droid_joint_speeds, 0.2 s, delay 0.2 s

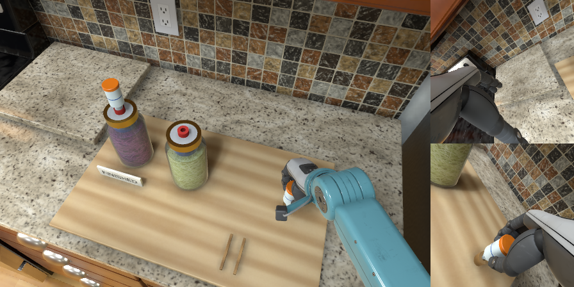R joints 78 100 -79 107 84 -46 11, 419 -521 89, -1 0 -100, 100 0 -1, 23, tips 15 27 124, 25 66 125, 7 65 125. L joints 124 26 -89 88 82 -87 62, 550 101 325, 0 0 -100, -100 0 0, 96, tips 15 12 123, 21 -106 124, 4 -106 125. Torso joints 325. Camera 111 -337 702, 60 -4 -80, -8 -100 -1

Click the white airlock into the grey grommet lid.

[0.18, -0.55, 0.39, -0.24, -0.05, -0.58, 0.04, 0.91, 0.000, 0.000, 0.000, 0.000, 0.000, 0.000, 0.000, 0.000, 0.000, 0.00, 0.01, 0.00, 0.01, 0.00, 0.00, 0.01, 0.00, 0.000, 0.000, 0.000, 0.000, 0.000, 0.000, 0.000, 0.000, 0.000, 0.000]
